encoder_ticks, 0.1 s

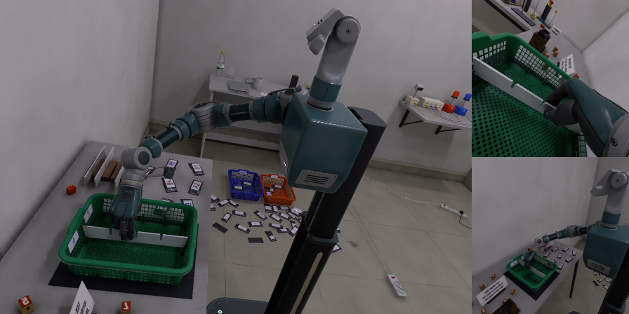R joints 63 23 -84 81 96 -46 -45, 514 108 63, -2 12 -99, 2 99 12, 0, tips 14 39 124, 23 54 125, 6 54 125, -10 43 55, -22 42 51. Torso joints 766. Base. Camera 371 823 784, -13 -86 -49, -98 4 21
2763,2305,1090,2964,3145,1525,1538,0,14,39,124,23,54,125,6,54,125,-10,43,55,-22,42,51,766,0,0,2048

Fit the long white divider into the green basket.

2754,2308,1091,2966,3142,1535,1529,0,16,55,118,22,46,122,6,47,122,-11,43,56,-21,42,52,766,0,0,2048
